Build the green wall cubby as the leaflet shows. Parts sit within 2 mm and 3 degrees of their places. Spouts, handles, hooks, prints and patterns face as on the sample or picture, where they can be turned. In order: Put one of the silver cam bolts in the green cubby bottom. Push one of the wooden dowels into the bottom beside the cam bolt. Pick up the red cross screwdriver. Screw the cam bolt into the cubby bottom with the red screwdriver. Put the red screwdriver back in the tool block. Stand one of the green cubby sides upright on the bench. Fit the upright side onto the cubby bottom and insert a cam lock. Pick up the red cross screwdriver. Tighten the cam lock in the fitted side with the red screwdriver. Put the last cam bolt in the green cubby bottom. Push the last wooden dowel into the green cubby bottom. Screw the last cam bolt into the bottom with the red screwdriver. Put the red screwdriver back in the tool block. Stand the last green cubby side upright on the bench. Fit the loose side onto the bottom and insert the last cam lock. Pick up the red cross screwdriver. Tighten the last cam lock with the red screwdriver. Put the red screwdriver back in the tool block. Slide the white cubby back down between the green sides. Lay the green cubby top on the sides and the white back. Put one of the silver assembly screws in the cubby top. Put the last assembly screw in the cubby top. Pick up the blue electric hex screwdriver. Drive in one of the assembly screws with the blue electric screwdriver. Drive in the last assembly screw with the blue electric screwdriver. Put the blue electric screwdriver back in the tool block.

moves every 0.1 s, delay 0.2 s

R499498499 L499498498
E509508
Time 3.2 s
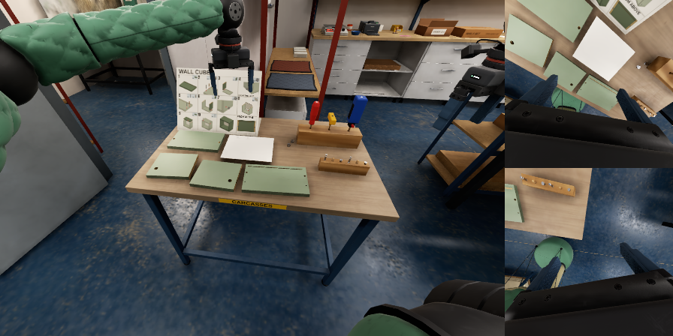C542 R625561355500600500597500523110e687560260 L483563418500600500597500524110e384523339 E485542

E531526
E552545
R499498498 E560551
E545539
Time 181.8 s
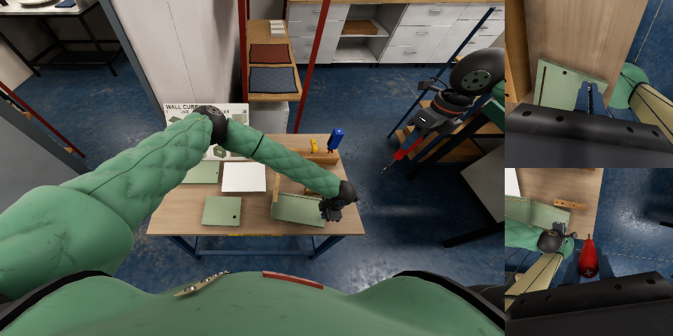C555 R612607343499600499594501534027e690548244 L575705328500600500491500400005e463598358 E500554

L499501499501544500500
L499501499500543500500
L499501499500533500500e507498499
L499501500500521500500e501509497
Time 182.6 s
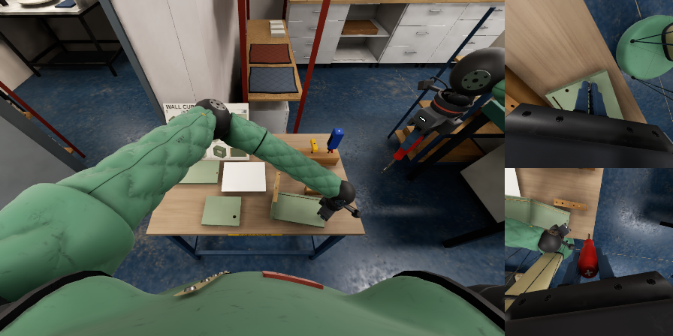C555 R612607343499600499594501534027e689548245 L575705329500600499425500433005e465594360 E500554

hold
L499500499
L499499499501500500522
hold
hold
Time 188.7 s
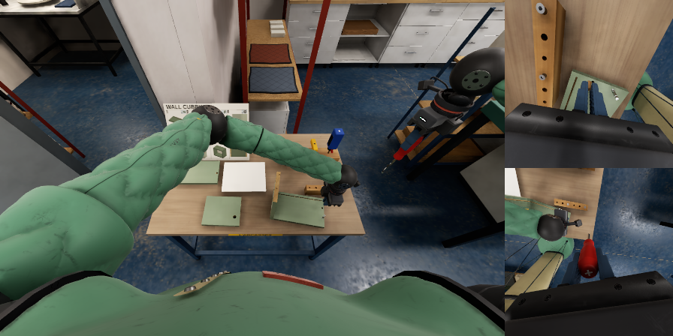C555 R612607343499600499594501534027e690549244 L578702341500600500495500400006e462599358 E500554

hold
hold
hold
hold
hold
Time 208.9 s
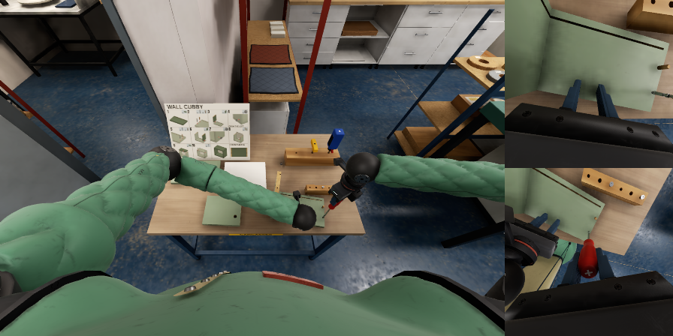C555 R577667329500600500593500537027e683573276 L545709332508592538598500481030e424628347 E500554

R500505499501555500500e500505498
R500505499500555500500
R499505500500555500500
R499505500500556500500
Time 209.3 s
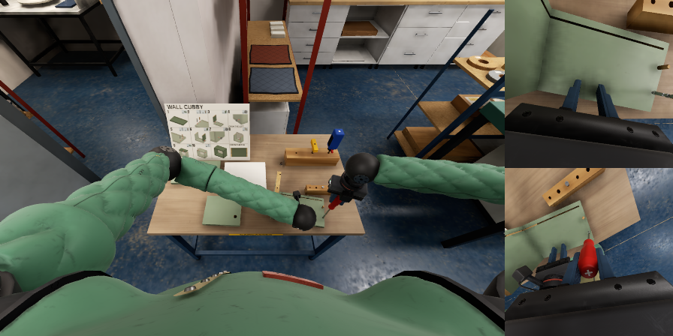C555 R576667329500600500591500458027e683575275 L545709332508592538598500481030e424628347 E500554

R499505499501554500500
R499505499501546500500
R499505499501537500500e499504500
R500505500500520500500
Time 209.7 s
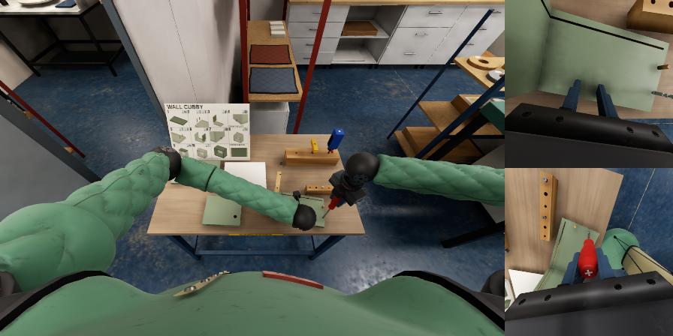C555 R576667329500600500525500403027e683578273 L545709332508592538598500481030e424628347 E500554

hold
R500505499
R499505499501501500500
hold
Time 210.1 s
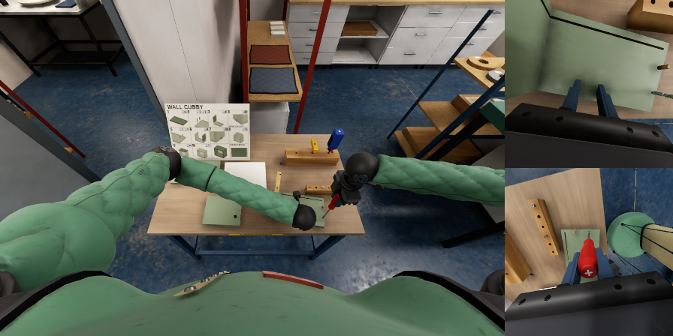C555 R576667329500600499501499400027e683578273 L545709332508592538598500481030e424628347 E500554

R500505499
R500504499
R499501499500500500500
R499498499500499500500
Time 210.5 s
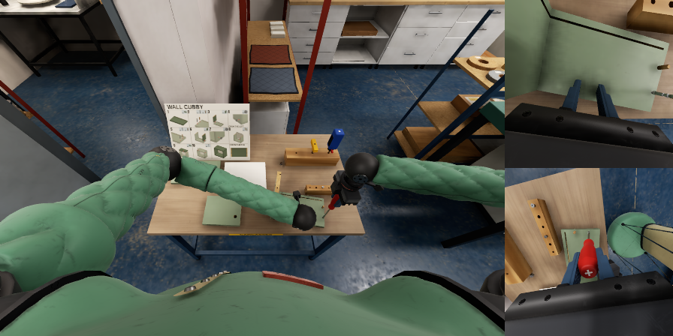C555 R576667329501600500501500400027e683578273 L545709332508592538598500481030e424628347 E500554

R499495499500498500500
R499493499500495500500
R499494499500483500500
R499497498500470500500
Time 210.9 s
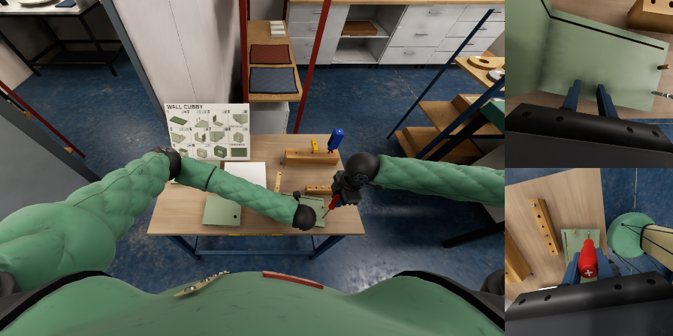C555 R576666329500600500504500400027e682578273 L544709332507592538598500481030e424628346 E500554

R499498498500457500500
R499498499500448500500e500495504
R500499499500444500500
R500499499500444500500
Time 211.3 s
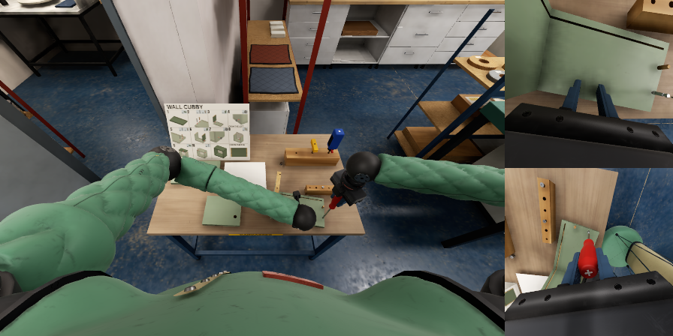C555 R576666329500600500543500410027e683577273 L544709332508592538598500481030e424628346 E500554

R500499499500445500500e500495503
R500499499500444500500
R500499499500443500500
R500499499500444500500e499493505
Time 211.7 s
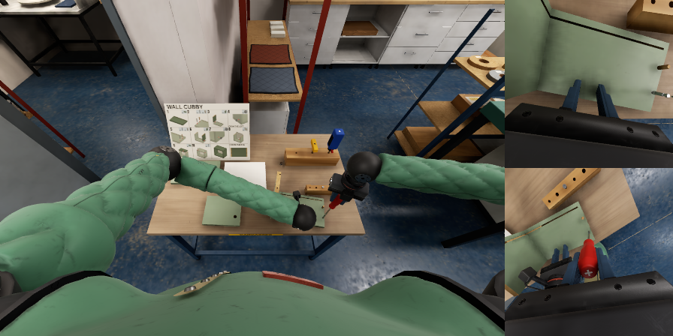C555 R576666329500600500598500482027e683574274 L544709332507592538598500481030e424628346 E500554

R500499500500444500500
R500498500500444499500
R499499500500444499500
R499499500500444500500
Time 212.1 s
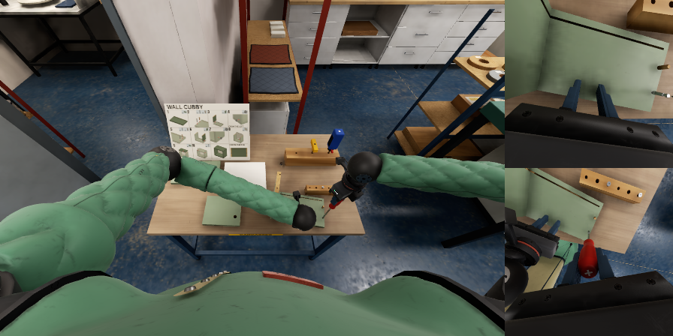C555 R577666329500600500585500552027e683572275 L544709332508592538598500481030e424628346 E500554

R500499500500444500500e500494504
R500498500500444500500
R499498500500443500500
R498499499500444500500
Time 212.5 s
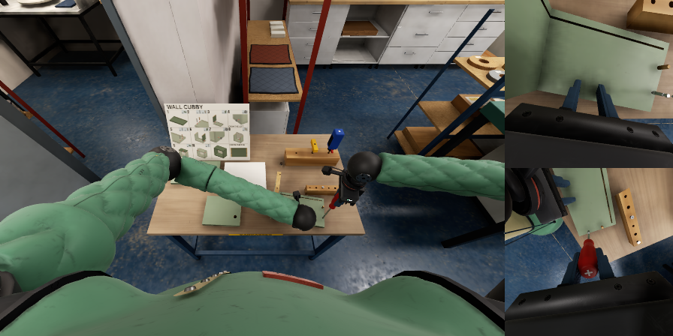C555 R577666329500600500508500600027e683570276 L544709332508592538598500481030e424628346 E500554

R499499500500444500500e498494507
R499498500500443500500
R498498500500445500500
R498499499500448500500
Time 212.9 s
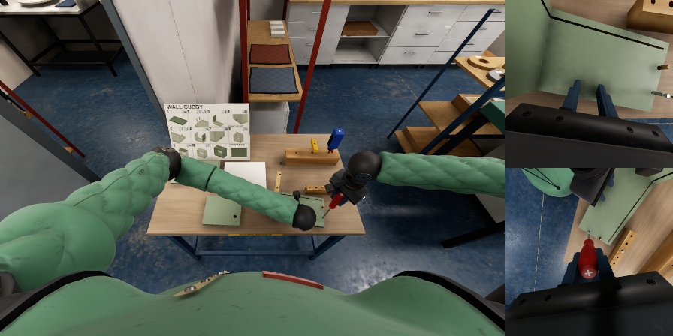C555 R577665329500600500438500579027e683568278 L544709332508592538598500481030e424628346 E500554

R498499500501454500500e498495506
R498499499500464500500
R499499499500481500500
R500501499
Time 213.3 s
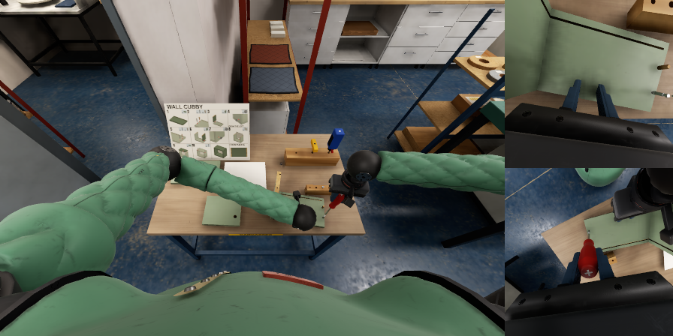C555 R576665330500600500400500507027e682566280 L544709332508592538598500481030e424628346 E500554

R499503499
R499504499500500500500
R499504499
R499505499500504500500
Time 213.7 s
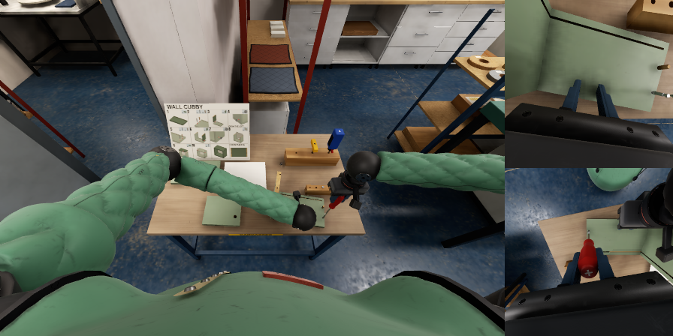C555 R576667329500600500400500497027e682566280 L544709332508592538598500481030e424628346 E500554

R499506500501518500500
R500505500501534500500
R501505500501547500500
R501506500501554500500e500506498
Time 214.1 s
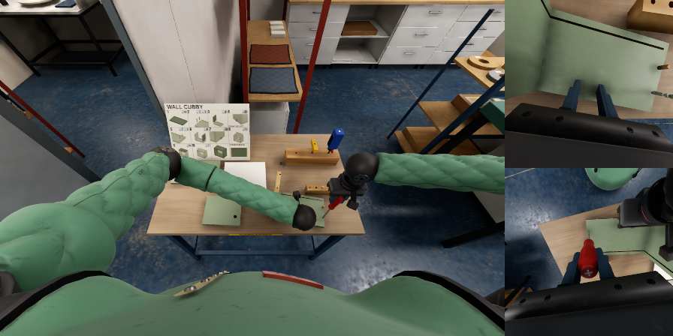C555 R576667330501600500401501515027e682568280 L545709332508592538598500481030e424628347 E500554

R501506499501557500500e500505498
R500506499501558500500
R500506499501557500500
R500506499500559500500
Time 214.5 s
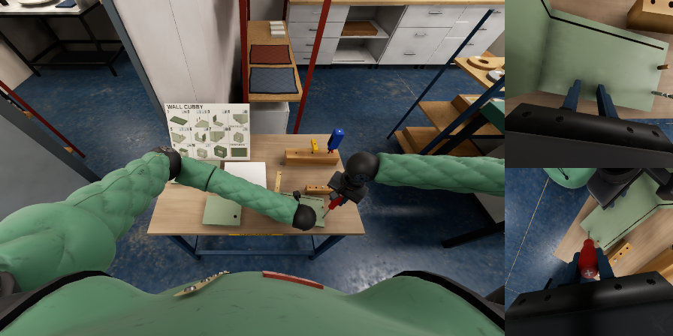C555 R577667330500600500432500574027e683569279 L545709332508592538598500481030e424628347 E500554

R500506499501558500500
R500506499501557500500e499505499
R500506499501559500500
R499506499500558500500
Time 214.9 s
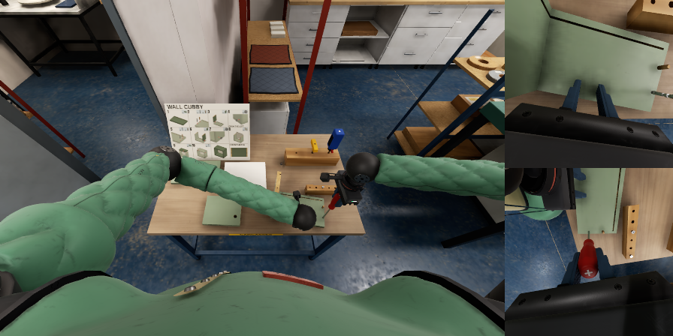C555 R577668329500600500520500598027e683572277 L545709332508592538598500481030e424628347 E500554

R499507499501559500500
R499507499501557500500
R499507499501558500500e499506500
R499507499500558500500
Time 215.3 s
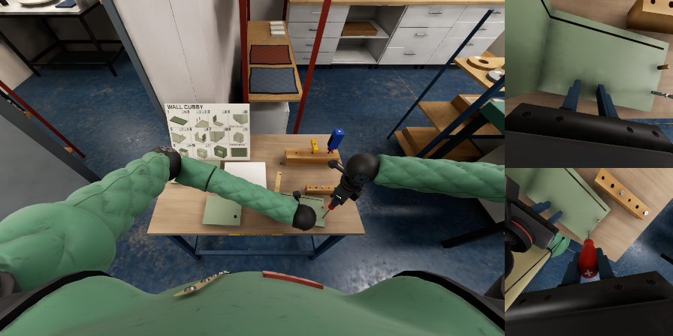C555 R577668329500600500581500559027e683574276 L545709332508592538598500481030e424628347 E500554

R499507499500558500500
R499507499501557500500
R499507499501558501500
R499507499501557501500e499506498
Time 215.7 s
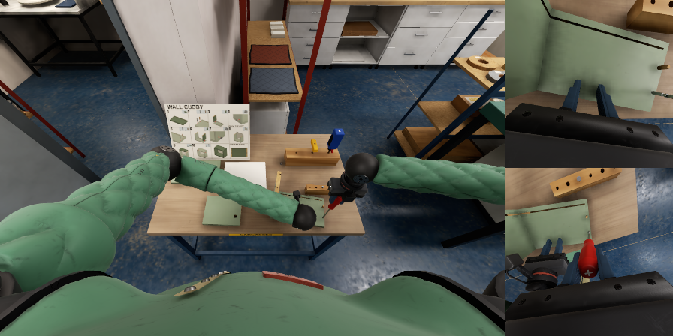C555 R576668329501600500598499479027e683576275 L545709332508592538598500481030e424628347 E500554

R499507500500559500500e499506500
R499508500500557500500e499508499
R499508500501548501500e499506498
R500508499501537501500e499505498
